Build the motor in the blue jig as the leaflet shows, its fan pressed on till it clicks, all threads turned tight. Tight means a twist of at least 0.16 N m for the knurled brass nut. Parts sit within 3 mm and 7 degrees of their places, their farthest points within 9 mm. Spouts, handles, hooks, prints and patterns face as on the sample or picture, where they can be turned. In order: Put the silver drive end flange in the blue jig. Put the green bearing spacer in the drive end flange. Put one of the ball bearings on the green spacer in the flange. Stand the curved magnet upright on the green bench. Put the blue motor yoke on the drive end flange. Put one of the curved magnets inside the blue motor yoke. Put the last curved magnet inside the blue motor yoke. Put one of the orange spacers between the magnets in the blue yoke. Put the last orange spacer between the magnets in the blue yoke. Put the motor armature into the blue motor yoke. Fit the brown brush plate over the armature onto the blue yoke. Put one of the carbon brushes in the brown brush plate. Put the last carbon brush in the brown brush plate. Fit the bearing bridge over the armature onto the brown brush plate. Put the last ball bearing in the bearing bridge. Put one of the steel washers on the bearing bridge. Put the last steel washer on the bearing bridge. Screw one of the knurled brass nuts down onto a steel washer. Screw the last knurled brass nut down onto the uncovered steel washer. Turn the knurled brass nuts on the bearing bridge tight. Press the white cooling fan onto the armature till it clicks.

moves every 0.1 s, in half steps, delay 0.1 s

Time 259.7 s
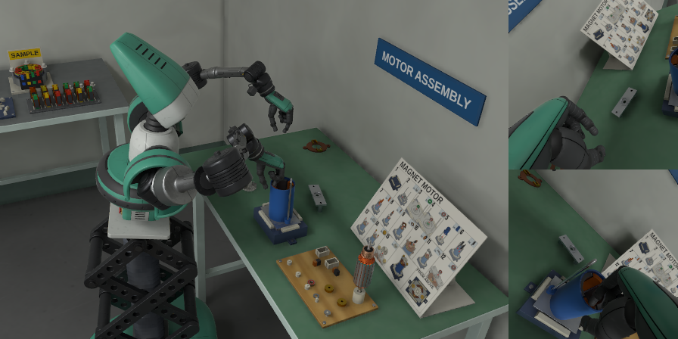C533 R523745609506599491591498542007t515530625i515562625m506543574r490540566l479539559e492677519 L532731674500600499403500526008t515469624i515437626m507456574r490460566l478461559e448710735

R500486498
R500480500
R500484500i500499500
Ri500498500
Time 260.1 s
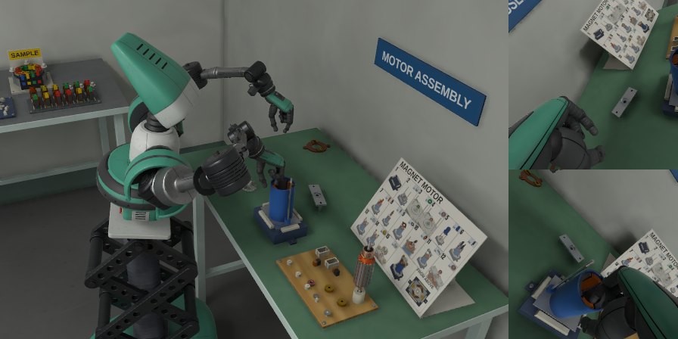C533 R523743609505599490591500542012t515529625i515568626m506544574r490540566l479539559e491676519 L532731674500600499403500526008t515469624i515437626m507456574r490460566l478461559e448710735

hold
hold
R500488500t500495500i500504500
R500474500t500489500i500509500
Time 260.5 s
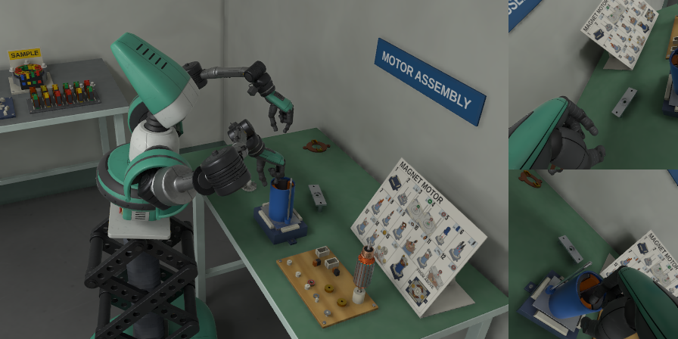C533 R523742609504599490591500542011t515528625i515566626m506544574r490540566l479539559e491676519 L532731674500600499403500526008t515469624i515437626m507456574r490460566l478461559e448710735

R500450498502502500500i500510500e490496492
R503434493502504502500t500493500
R523434471504506501500
R544446445507506503500
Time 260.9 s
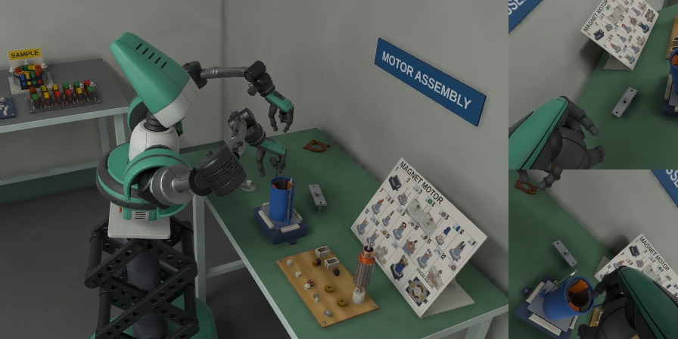C533 R523731608504600491592500540027t515518625i515577626m506544574r490540566l479539559e488675517 L532731674500600499403500526008t515469624i515437626m507456574r490460566l478461559e448710735

R558466423507506503500
R567484414506506501500
R569496413506506501500e479558447
R569498415506506501500e481556455
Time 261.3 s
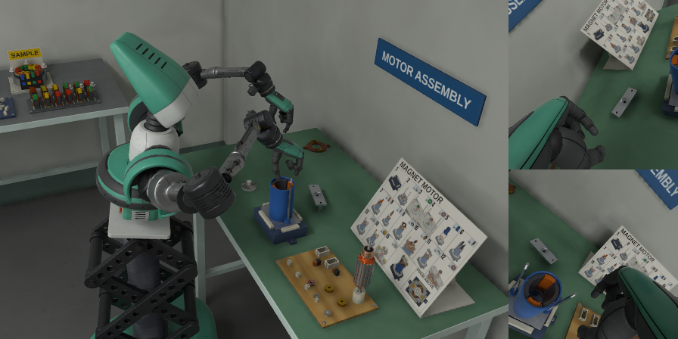C533 R536724591502600496594499535028t515517625i515577626m506544574r490540566l479539559e482682505 L532731674500600499403500526008t515469624i515437626m507456574r490460566l478461559e448710735

R569498415504506501500e481548463
R569500413504506501500
R567500414504506501500
R569498413506506501500
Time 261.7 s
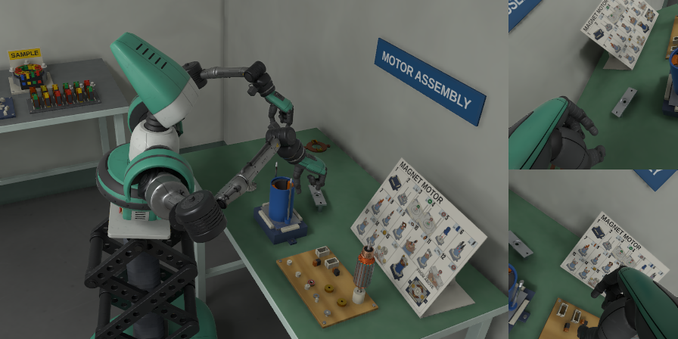C533 R551724572501600500595499531028t515517625i515577626m506544574r490540566l479539559e478693497 L532731674500600499403500526008t515469624i515437626m507456574r490460566l478461559e448710735

R569498413506506501500
R569500413504506501500
R569500413504506501500
R569498413504506501500
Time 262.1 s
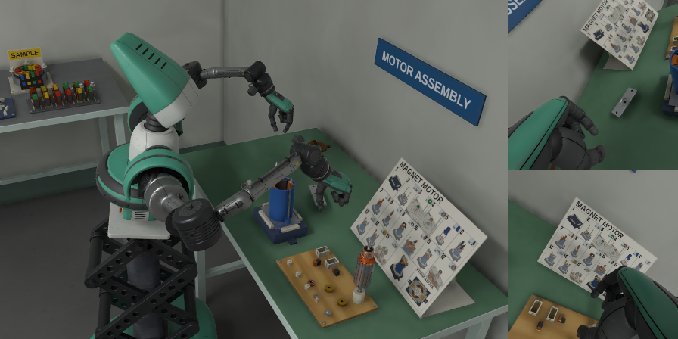C533 R566724554499600505596500527028t515517625i515577626m506544574r490540566l479539559e476697494 L532731674500600499403500526008t515469624i515437626m507456574r490460566l478461559e448710735

R567498414506506501500
R567498416506506499500e520504510
R564498418504506499500
R555500428504506501500
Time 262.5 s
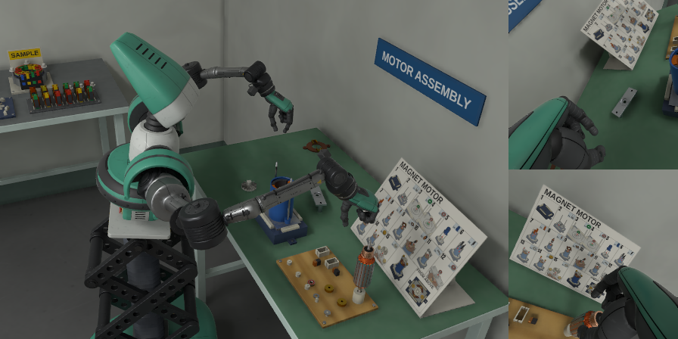C533 R580724535498600510597499523028t515517625i515577626m506544574r490540566l479539559e479698496 L532731674500600499403500526008t515469624i515437626m507456574r490460566l478461559e448710735

R536508454
R517516480
R503512495
hold
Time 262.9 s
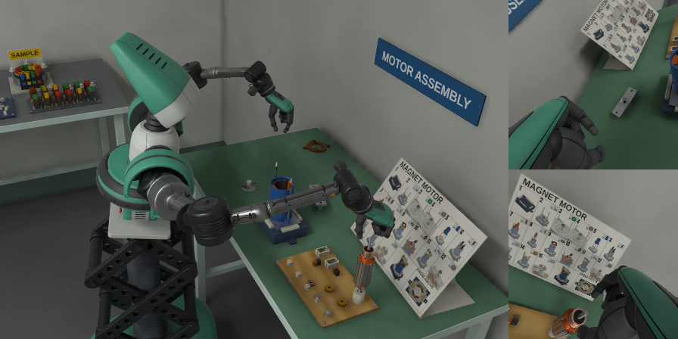C533 R587726527498599511598500522028t515517625i515577626m506544574r490540566l479539559e483697498 L532731674500600499403500526008t515469624i515437626m507456574r490460566l478461559e448710735

hold
R500498500
hold
R500502500
R500510500
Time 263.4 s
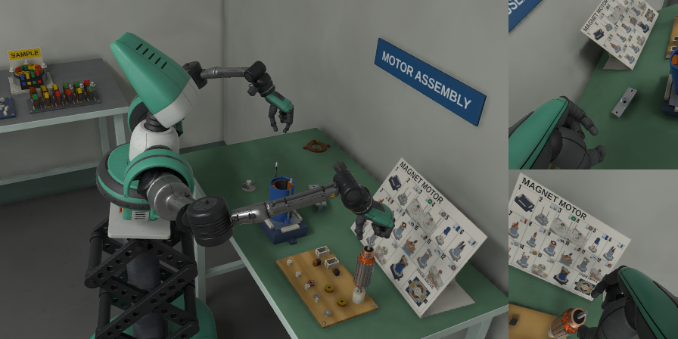C533 R587726527498599511598499521028t515517625i515577626m506544574r490540566l479539559e483697498 L532731674500600499403500526008t515469624i515437626m507456574r490460566l478461559e448710735

R500522500
R498536502
R500546502500502502500
R500548500
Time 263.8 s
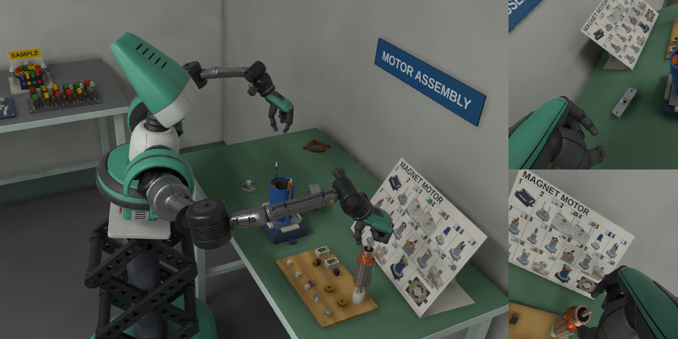C533 R586732527498599511598500521028t515517625i515577626m506544574r490540566l479539559e482699497 L532731674500600499403500526008t515469624i515437626m507456574r490460566l478461559e448710735

R500546500
R498540500
R498528502
R500514500
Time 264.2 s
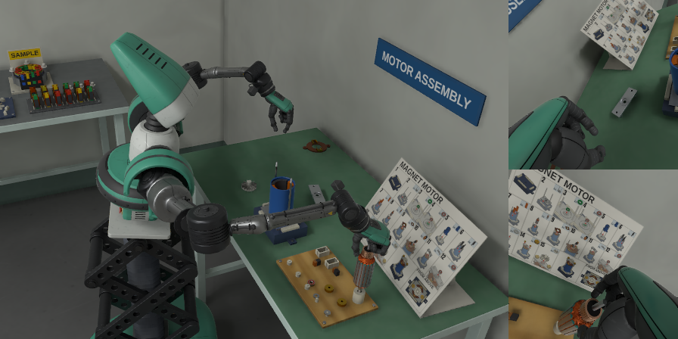C533 R586741527497599511598500521028t515517625i515577626m506544574r490540566l479539559e482701496 L532731674500600499403500526008t515469624i515437626m507456574r490460566l478461559e448710735

hold
R500500500
hold
hold
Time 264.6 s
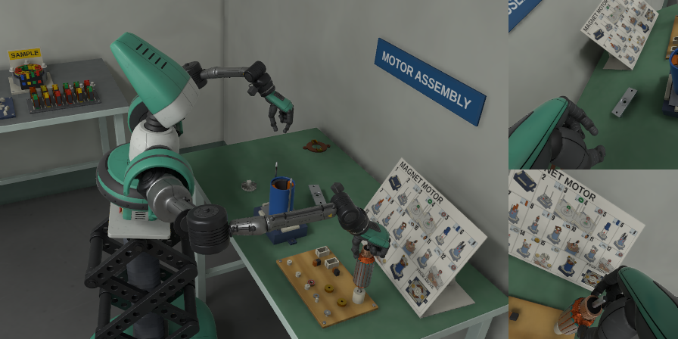C533 R587743527497599511598500521028t515517625i515577626m506544574r490540566l479539559e482702496 L532731674500600499403500526008t515469624i515437626m507456574r490460566l478461559e448710735

R500502500t500507500i500493500
R500506500
Rt500506500i500492500
Rt500505499i500492499
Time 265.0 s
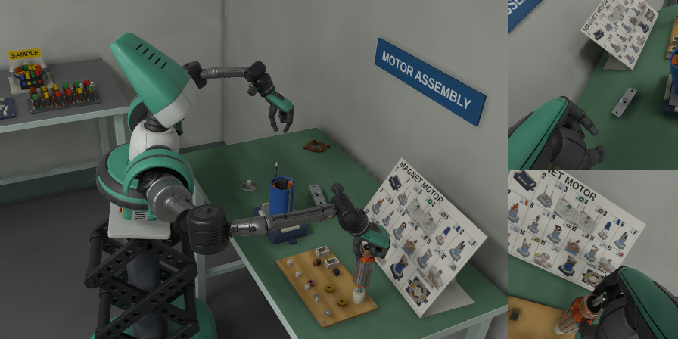C533 R587744527497599511598500521020t515523625i515571626m506543574r490540566l479539559e482702496 L532731674500600499403500526008t515469624i515437626m507456574r490460566l478461559e448710735

Rt500505500i500492500
Rt500499500i500493500
Rt501515496i502484495m500500499r500500499l500501499
Rt504532488i506470486m500500497r500500497l500500498
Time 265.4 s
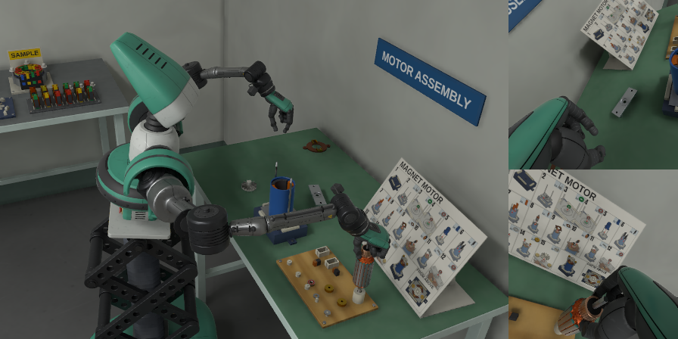C533 R587743527498599511598500521016t515523625i515565626m506543574r490540566l479539559e482702496 L532731674500600499403500526008t515469624i515437626m507456574r490460566l478461559e448710735

Rt505545479i508461478l501500497
Rt505543480m500500497r500500497l501500497
Rt504534487i506469486
Rt502511497i501488496m500500501r500500501l500500501
